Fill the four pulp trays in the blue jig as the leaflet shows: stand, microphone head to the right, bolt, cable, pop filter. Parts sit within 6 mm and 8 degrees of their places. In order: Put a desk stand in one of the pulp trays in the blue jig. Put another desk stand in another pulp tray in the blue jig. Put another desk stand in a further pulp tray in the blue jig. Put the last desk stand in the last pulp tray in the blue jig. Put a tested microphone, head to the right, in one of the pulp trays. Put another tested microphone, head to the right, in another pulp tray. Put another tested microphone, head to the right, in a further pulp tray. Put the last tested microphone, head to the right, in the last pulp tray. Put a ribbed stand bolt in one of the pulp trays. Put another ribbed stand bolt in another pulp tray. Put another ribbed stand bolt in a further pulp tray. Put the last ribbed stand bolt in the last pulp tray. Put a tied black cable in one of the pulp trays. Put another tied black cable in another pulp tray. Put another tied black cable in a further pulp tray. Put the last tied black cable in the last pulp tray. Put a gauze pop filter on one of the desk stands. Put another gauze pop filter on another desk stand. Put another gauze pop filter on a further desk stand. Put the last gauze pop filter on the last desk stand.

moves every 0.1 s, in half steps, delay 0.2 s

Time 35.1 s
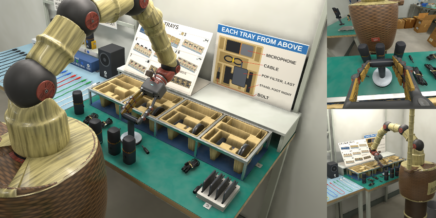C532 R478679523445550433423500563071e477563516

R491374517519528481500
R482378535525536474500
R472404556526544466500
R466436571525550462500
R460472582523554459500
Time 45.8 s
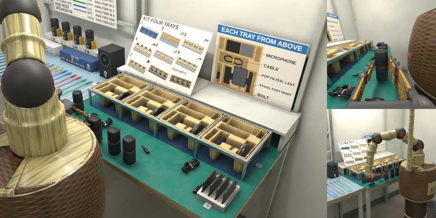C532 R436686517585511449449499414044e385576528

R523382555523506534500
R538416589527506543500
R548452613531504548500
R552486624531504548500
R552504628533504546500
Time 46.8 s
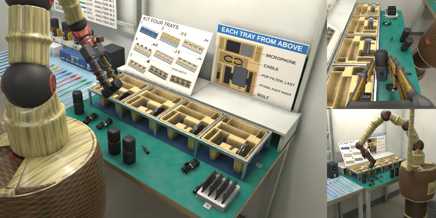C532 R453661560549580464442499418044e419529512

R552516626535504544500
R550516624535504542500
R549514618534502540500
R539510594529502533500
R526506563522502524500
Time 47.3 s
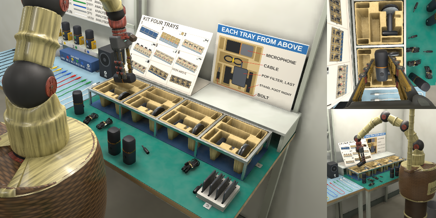C532 R465665590515598487440498420044e439535517

R511502532514502513500
hold
hold
hold
hold
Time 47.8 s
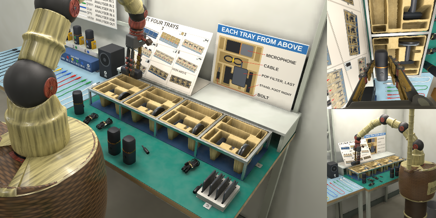C532 R473668609493600505438500421044e448541520

hold
hold
R501498496
hold
hold
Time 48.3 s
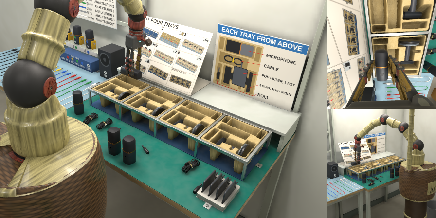C532 R473668608493600505438500421044e448542520

hold
R500512498
R502530500
R502546498
R502544500
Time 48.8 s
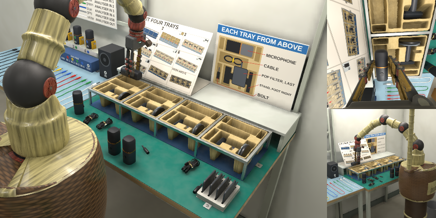C532 R473671608493600505438500421044e448542521

R500540498
R500530498502500500513
R499516496
hold
hold
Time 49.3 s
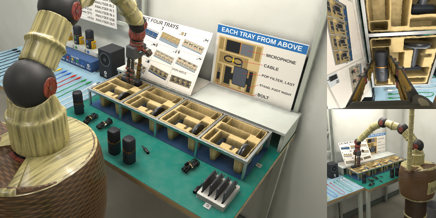C532 R473682609493600505439500421044e450549524

hold
hold
R501498496
hold
R501494496
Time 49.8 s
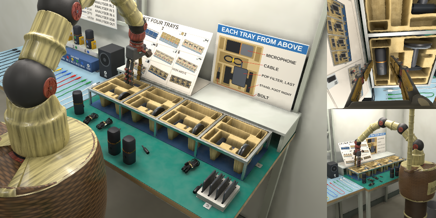C532 R473682609493600505439500421057e450550524

R501474496497496495500
R493452493492492488505
R465440478484482475500
R434448459476472462500
R410466446472466449500
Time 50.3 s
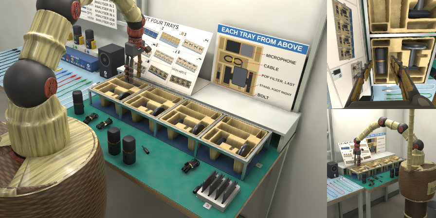C532 R472676608498600501441500419057e448548524

R400482443471464444500
R398494440473464441500
R402494441478464439500
R401494439482464438500
R401490439486464439500
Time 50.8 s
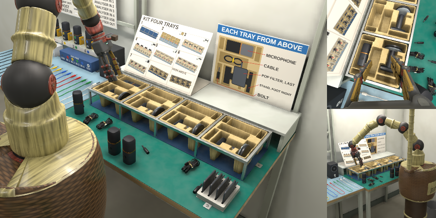C532 R450671595543589486469500405062e422541523

R398490440492464438500
R398492442496464437500
R398492442500464437500
R398494442502464438500
R400496443506466438500
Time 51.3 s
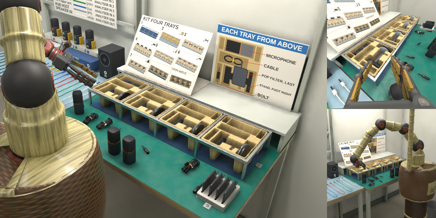C532 R427669582582557498497500400062e390547520

R408504446510468443500
R437520463509478459500
R469534479506488479500
R493526493
hold
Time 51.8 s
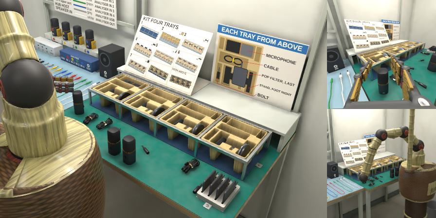C532 R403672569596511525526500403062e363567515

R498498498500500500500
hold
hold
R500496498
hold
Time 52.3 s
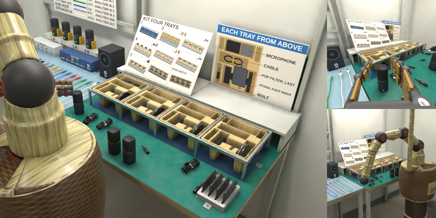C532 R403674569596509526526500404062e361572515

R502494498
R502494498
hold
hold
hold
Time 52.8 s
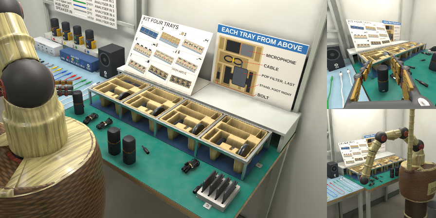C532 R403674569596509526526500404062e361572515

R509516497
R517538497
R517554497
R508556499
R503552496
R501544496500500500460
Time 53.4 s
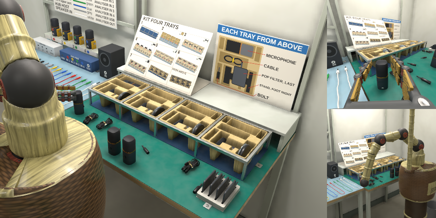C532 R405682570596509526526500403062e361578517

R501524496500498500460
R500506498500498500460
hold
hold
R501496496502500500460
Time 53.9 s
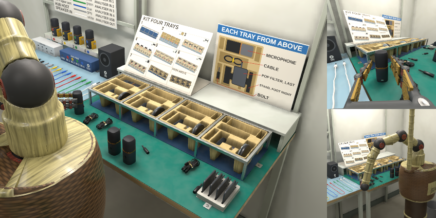C532 R406691569596509527527500404059e361587519

R500496498502500500460
R500498498500500500490
R500498498500500500490
R500498498500500500490
R500494498
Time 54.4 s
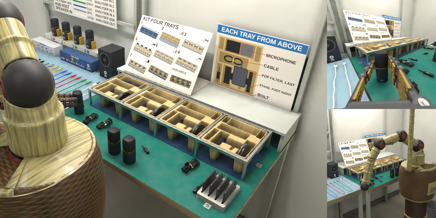C532 R406690569596509527527500404044e361586519

R500474498499502504500
R501448496501504508500
R505412497498510514500
R515392496496514522500
R538384500495520532500
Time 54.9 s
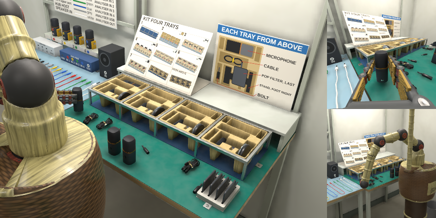C532 R406684569596512525525500403044e361581518

R565398501493526539500
R595426504494530546500
R614454507496530548500
R627476507498530548500
R627484507500528547500
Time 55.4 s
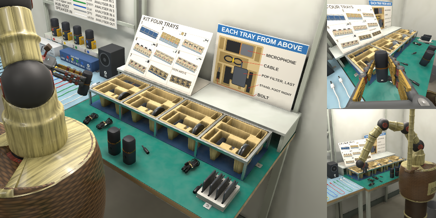C532 R421662570590544505506501400044e379546513

R625486505505528545500
R623486504507528546500
R625484507510528546500
R625486507513526545500
R626486509515526543500
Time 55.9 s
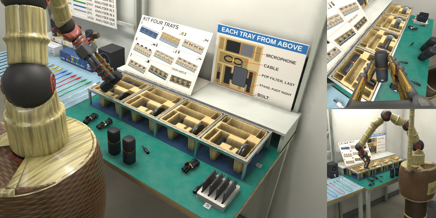C532 R453660572562577487480499402044e411529511

R625488507515526543500
R626486509517528541500
R627486507520528540500
R627486507524528540500
R623492506524526538500
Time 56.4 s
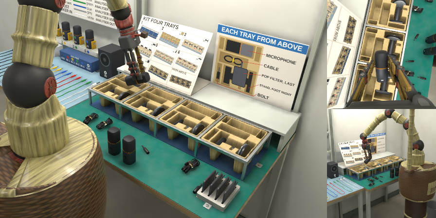C532 R485658575524596488457499410044e440524506

R610516506523522532500
R588544505520518526500
R551556500512512514500
R518548499505506505500
R496526497
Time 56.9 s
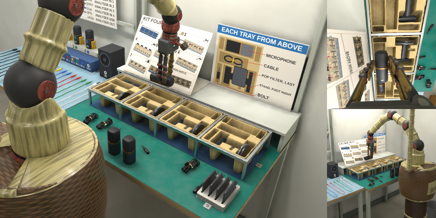C532 R512663577494600504439499420044e465531503

hold
hold
hold
hold
hold
